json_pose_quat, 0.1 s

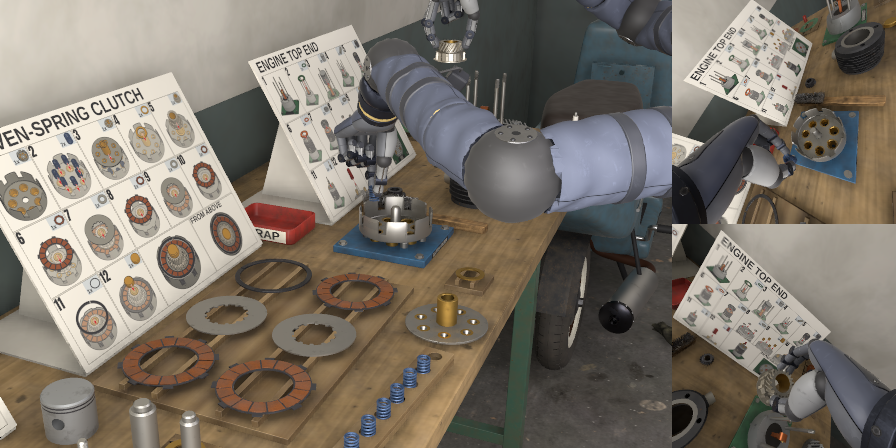R 585 -331 264, 0 0 -100, 100 -1 0, 38, tips 14 19 124, 24 72 125, 6 73 125, -10 43 56, -22 42 51. L 590 88 121, -1 0 -100, -62 78 0, 3, tips 16 -34 124, 16 -60 125, 7 -45 62, -10 -43 56, -22 -42 51. Base. Camera 221 1205 532, 33 -87 -37, -93 -36 0
{"right": {"position": [0.585, -0.331, 0.264], "rotation": [0.000, -0.709, -0.705, 0.001], "gripper": 0.038, "thumb": [0.014, 0.019, 0.124], "index": [0.024, 0.072, 0.125], "middle": [0.006, 0.073, 0.125], "ring": [-0.010, 0.043, 0.056], "little": [-0.022, 0.042, 0.051]}, "left": {"position": [0.590, 0.088, 0.121], "rotation": [0.003, 0.328, -0.945, 0.000], "gripper": 0.003, "thumb": [0.016, -0.034, 0.124], "index": [0.016, -0.060, 0.125], "middle": [0.007, -0.045, 0.062], "ring": [-0.010, -0.043, 0.056], "little": [-0.022, -0.042, 0.051]}, "base": [0.000, 0.000, 0.000]}

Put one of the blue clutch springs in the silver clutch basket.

{"right": {"position": [0.585, -0.331, 0.265], "gripper": 0.024, "thumb": [0.016, 0.048, 0.116], "index": [0.022, 0.058, 0.122], "middle": [0.006, 0.060, 0.121], "ring": [-0.011, 0.042, 0.056], "little": [-0.021, 0.041, 0.052]}, "left": {"position": [0.594, 0.074, 0.118], "rotation": [0.003, 0.278, -0.961, 0.000], "gripper": 0.000, "thumb": [0.017, -0.044, 0.121], "index": [0.017, -0.051, 0.122], "ring": [-0.011, -0.042, 0.056]}}
